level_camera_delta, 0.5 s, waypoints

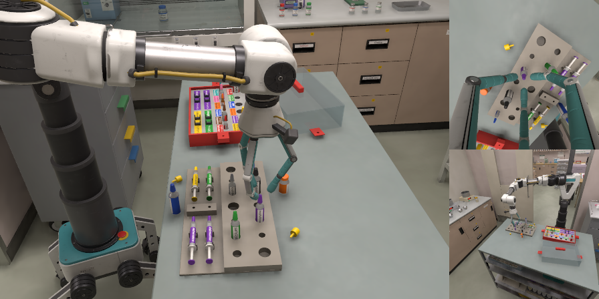R 52 521 610, -1 100 0, -100 -1 -4, 29, tips 0 -21 199, 18 11 199, -18 10 199. Base. Camera 629, -2 57 82, 100 4 0

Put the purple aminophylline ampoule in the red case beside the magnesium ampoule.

R501553499499500499501t500501500i499500500m500500500 B500500500
